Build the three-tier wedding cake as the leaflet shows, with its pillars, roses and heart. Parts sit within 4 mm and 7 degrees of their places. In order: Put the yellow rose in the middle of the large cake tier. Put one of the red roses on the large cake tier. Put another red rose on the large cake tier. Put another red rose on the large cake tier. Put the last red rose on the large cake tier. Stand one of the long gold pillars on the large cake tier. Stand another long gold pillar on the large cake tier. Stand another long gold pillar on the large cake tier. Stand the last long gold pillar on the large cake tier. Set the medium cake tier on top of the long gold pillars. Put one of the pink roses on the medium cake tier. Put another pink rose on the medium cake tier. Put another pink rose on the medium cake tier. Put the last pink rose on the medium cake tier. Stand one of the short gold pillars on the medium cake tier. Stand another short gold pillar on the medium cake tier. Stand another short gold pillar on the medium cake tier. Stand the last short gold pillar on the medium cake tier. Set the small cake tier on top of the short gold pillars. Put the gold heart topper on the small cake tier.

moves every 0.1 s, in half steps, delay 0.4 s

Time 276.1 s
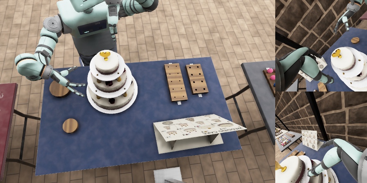C566 R440674347572549549544522413081t513494604i518584605m504629586e369711374 L478650392500600500487500599048t513502604i513419606m505463562e520654448

done
